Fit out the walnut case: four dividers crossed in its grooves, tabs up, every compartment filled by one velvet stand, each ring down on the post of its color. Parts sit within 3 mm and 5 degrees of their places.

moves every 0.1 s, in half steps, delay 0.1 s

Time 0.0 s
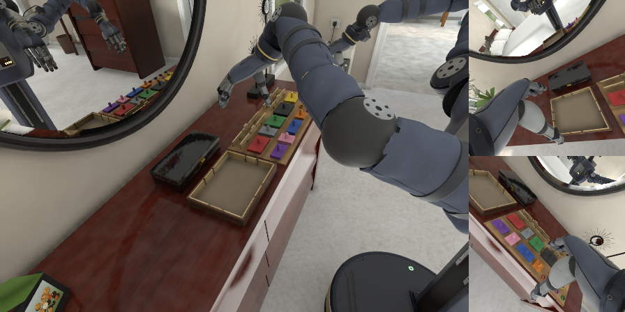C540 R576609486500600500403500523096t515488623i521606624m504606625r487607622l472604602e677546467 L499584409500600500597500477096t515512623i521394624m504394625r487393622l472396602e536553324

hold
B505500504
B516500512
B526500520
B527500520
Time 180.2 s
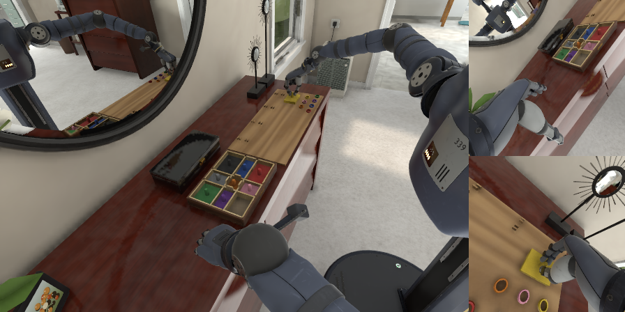C540 R558657550500600500412500548006t515535624i523556625m506557625r491540560l479540554e634580489 L486626318500600500564500423096t515512623i521394624m504394625r487393622l472396602e547574234

R500486500
R500472497r499501499l500501499
R497452491
R492440480
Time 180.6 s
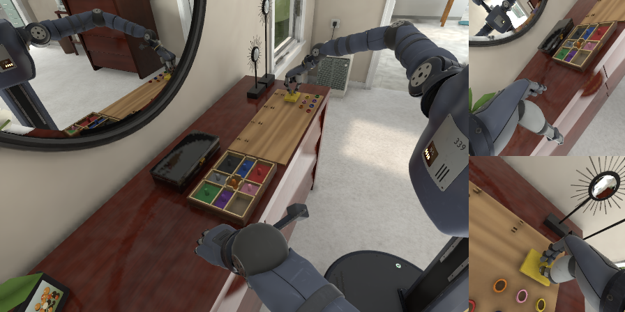C540 R558651549500600500412500548006t515535624i523556625m506557625r490540558l479540553e635576489 L486626318500600500564500423096t515512623i521394624m504394625r487393622l472396602e547574234

R480446453r500501499l500501499
R470462424
R462480407501500501500r500501499l500501499
R458494400t501510497m500494498r500501499
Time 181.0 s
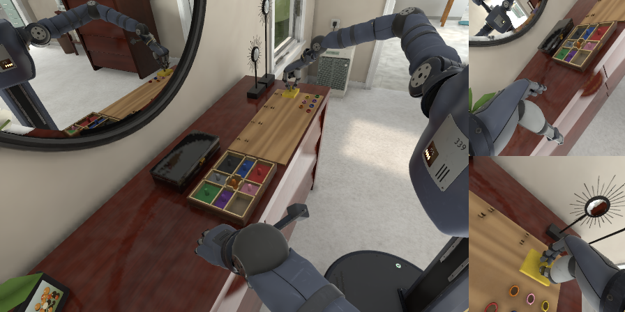C540 R552642535500600501412500548006t515535624i523556625m506557625r490541557l478541552e638565487 L486626318500600500564500423096t515512623i521394624m504394625r487393622l472396602e547574235

R455500397t501511497i499495499
R455502397i499495498r500501499
R458502397m500493497
R458502397500500500500
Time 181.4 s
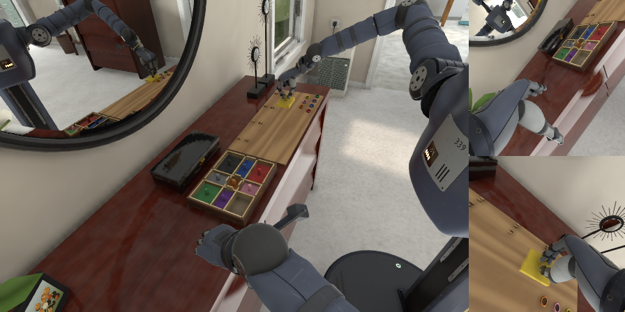C540 R543643513500600501412499548006t515536624i523556625m506557625r490542556l478542551e636561486 L486626318500600500564500423096t515512623i521394624m504394625r487393622l472396602e547574234

R457502395
R458502397
R457502398501500501500
R457502398
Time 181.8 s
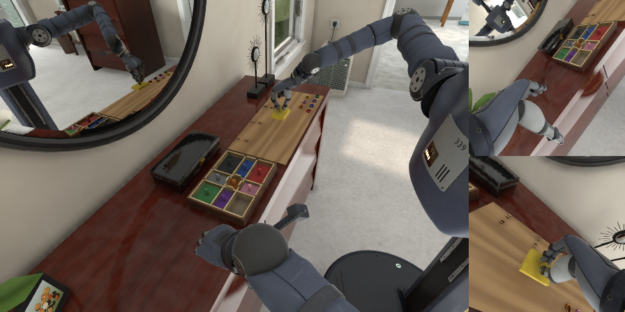C540 R534643490500600502412499548006t515536624i523556625m506557625r490542556l478542551e633575489 L486625318500600500564500423096t515512623i521394624m504394625r487393622l472396602e547574234

R458502400e462666497
R458502400e438654481
R457502398501500501500
R457502395
